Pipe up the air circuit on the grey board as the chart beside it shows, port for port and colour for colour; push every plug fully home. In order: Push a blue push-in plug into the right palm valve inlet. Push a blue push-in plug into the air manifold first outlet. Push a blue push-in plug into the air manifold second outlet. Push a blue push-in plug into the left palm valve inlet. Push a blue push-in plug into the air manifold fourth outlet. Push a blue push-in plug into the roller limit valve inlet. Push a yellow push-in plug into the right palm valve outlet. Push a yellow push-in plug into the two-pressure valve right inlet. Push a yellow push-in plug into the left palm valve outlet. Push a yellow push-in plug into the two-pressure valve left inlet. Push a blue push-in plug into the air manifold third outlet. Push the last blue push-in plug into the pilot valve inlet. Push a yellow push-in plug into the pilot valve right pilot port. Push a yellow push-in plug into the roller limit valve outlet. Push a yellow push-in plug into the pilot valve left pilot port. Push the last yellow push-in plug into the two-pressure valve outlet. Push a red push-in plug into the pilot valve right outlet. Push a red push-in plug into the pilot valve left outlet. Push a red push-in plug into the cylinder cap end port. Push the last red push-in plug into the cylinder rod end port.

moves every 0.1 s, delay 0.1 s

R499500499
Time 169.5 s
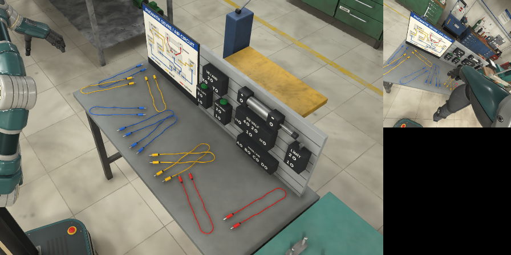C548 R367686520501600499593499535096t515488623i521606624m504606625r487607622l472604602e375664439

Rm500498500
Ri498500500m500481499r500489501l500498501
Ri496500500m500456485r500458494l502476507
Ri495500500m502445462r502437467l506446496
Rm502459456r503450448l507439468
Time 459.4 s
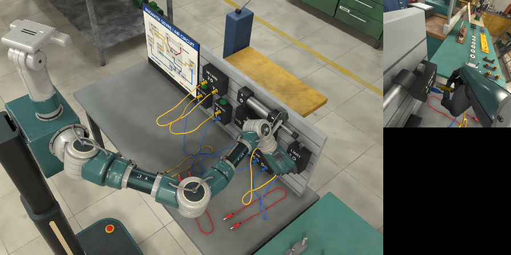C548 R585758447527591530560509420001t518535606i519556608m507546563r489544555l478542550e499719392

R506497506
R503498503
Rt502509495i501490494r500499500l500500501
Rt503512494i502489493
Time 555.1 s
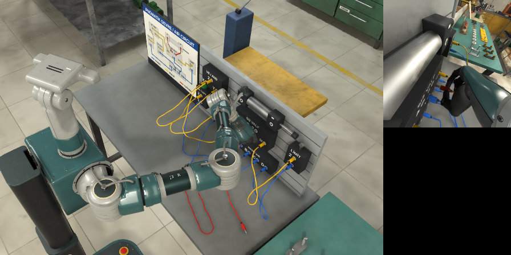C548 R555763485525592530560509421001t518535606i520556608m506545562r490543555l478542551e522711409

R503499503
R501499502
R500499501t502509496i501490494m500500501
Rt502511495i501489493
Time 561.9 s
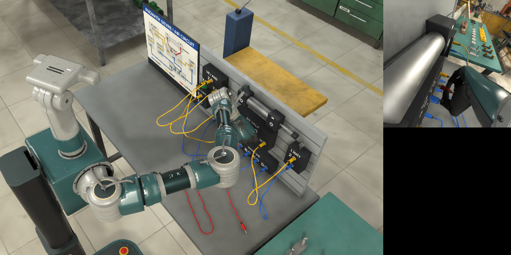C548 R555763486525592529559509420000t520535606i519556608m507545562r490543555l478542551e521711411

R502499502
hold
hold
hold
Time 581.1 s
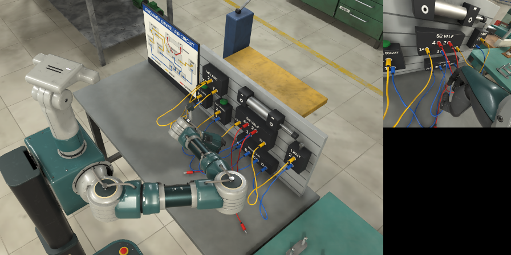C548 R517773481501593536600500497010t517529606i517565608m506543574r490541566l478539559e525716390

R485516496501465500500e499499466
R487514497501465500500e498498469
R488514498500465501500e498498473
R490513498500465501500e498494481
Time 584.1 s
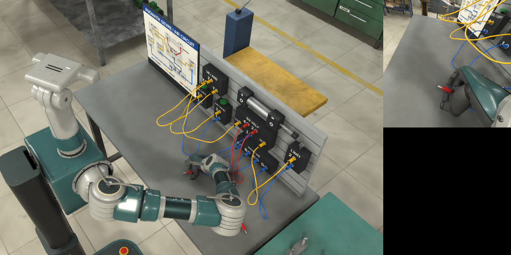C548 R497810476463593495486500599010t517529606i517565608m506543574r490541566l478539559e524729383

R495504501
R497504500e501500503
R498505500e500502502
R499505501e499505501
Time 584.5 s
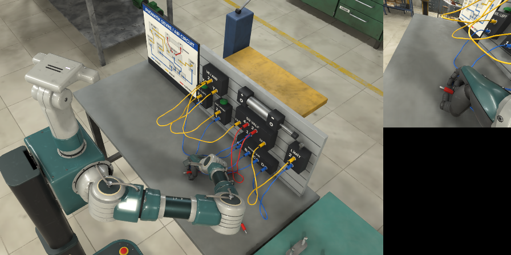C548 R496812476463593495486500599010t517529606i517565608m506543574r490541566l478539559e524729384

R498506500e499504502
R498506500e499504501
R499505500
R499500500
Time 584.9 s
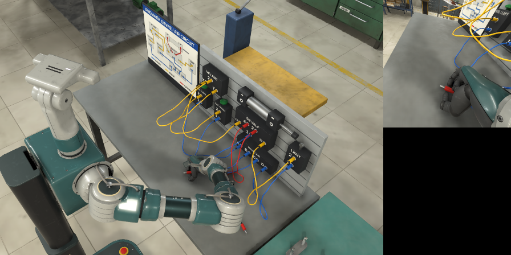C548 R496814477463593495486500599010t517529606i518565608m507543574r490541566l478539559e524730384

Rl501500500
hold
R498500499m499501501
hold
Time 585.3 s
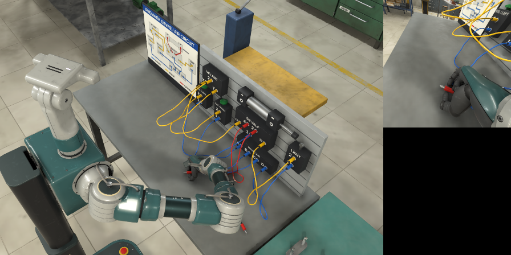C548 R496814477463593495486500599010t517529606i518565608m507543574r490541566l479539560e524730384

hold
hold
R501500500
R503500501
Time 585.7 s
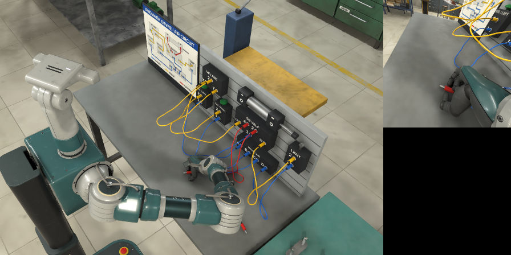C548 R496814477463593495486500599010t517529606i517565608m506544574r490541566l479539560e524730384

R504500501m500500501
R503500501
R502500501
hold
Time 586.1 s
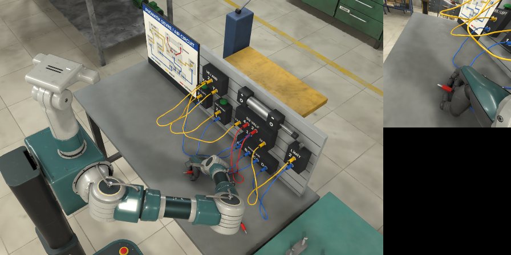C548 R498814477463593495486500599010t517529606i518565608m506544575r490541566l479539560e524731384

hold
hold
R499501500t500505500i500495500
R499503500
R498505500
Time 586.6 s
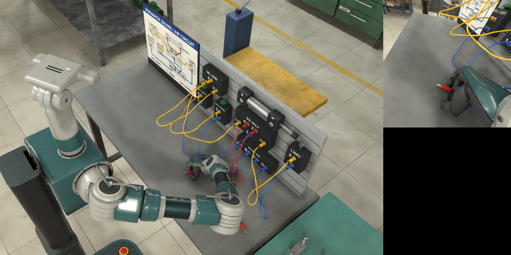C548 R498814477463593495486500599007t517531606i518563608m506544575r490541566l479539560e523731384

R498506499i501495500
R498507498
R498507498t499501501i500496501
R498507498t499500501i499501501
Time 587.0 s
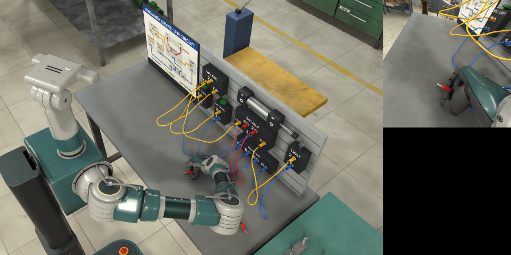C548 R498814477463593496487499599002t518534605i519559607m506544575r490541566l479539560e523732384

Rt500501500i500498500m500500499r500500499
R498508498t500505498i501495498m501500497r500500497l500500498
Rt500507497i501493497
Rm500500497r500500497l501500497
Rm500500497r500500497
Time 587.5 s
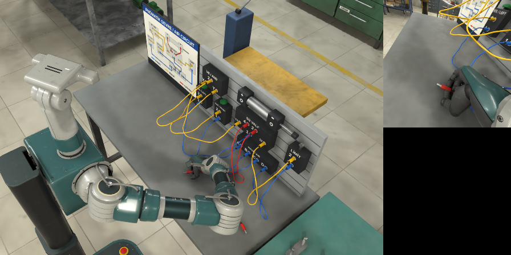C548 R498814478463593496487499599000t519535605i519557606m507544572r490541564l479539558e523732385

Rm500500497l501501497
Rm500500497r500500497
hold
R498507497m500500497r500501497l500500498
hold
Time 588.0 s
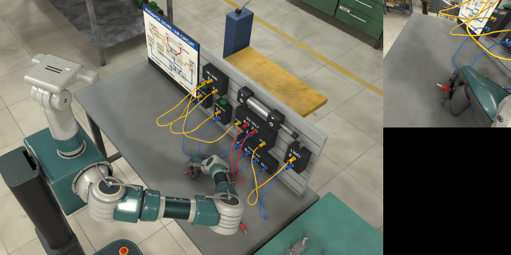C548 R498814478463593496486499599000t518536604i519557606m506544567r490541559l479540554e523732385

Rm500500497r500501497l500500498
hold
Rm500501498l500501499
Rm500501498r499501499
Rt501510496i502490496m500501499l500501500
R498505497t501516492i503484492l500501500
R498501493t501517491i503484491
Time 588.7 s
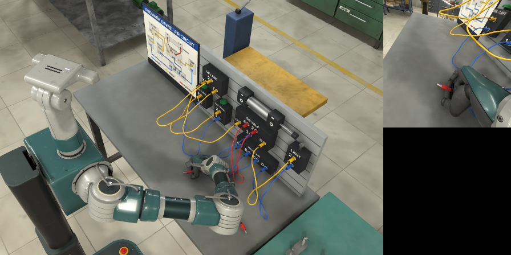C548 R498814478463593496487499599000t518536604i519557606m507545563r490542556l478541552e523732384

R496495487498500501500i503483491
R495487479498500502500t502517490i503483490
R495478473499500502500t502516491i503484491r500501499l500500499
R498470467499500502500t502512494i503487493m500500499l500501499
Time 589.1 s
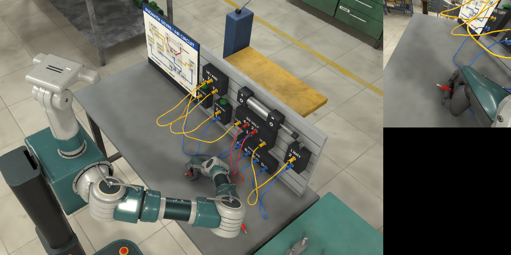C548 R497811471462592494487500599000t517537605i519557607m506545563r489542556l478541551e524728376

R501464465499500503500t501509496i502490495
R508459468499500503500t501511495i502489494e496479461
R515454475t502513493i503487493e495478467
R520452482499501501500t502516491i503485491e495478474
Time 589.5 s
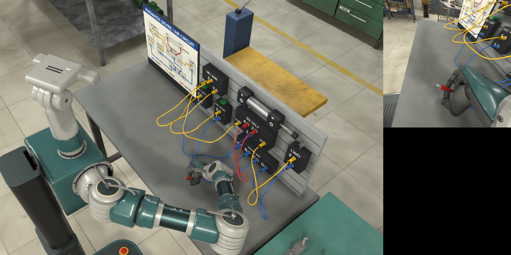C548 R499798459459591494487501599000t517536606i519557607m507545562r490543556l478542550e523722364

R522453489499504501500t503517490i504483490e495481479
R520457496499510500500t503519488i504482488e495482482
R517463502499517499500t503518490i504483489
R513471507498523499500t502516491i503485490
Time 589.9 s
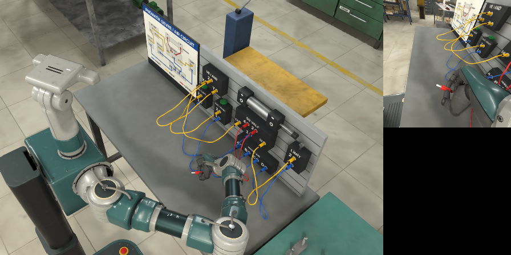C548 R507778454458591497494501600000t518536606i519556608m507545562r490543556l478542550e521713354

R510478513498529499500t501512494i502489493
R508482516498531498500t501510495i502490494
R506484517499531498500t502513493i501488493
R505484517499531498500t503515492i500486492
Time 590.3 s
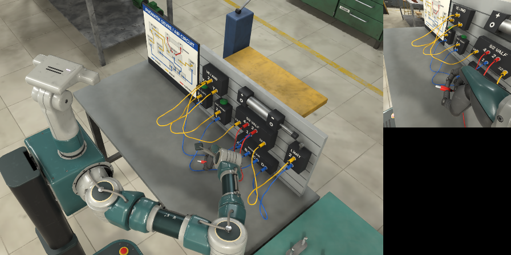C548 R513768458461591510532503595000t517536606i521556608m507545562r490543556l478542550e519706351

R505483518499533499500t503517490i503485490e504494511
R506482519499535499500t503518489i504483489
R506482520499537499500t503520488i504481487
R506481520499537499500
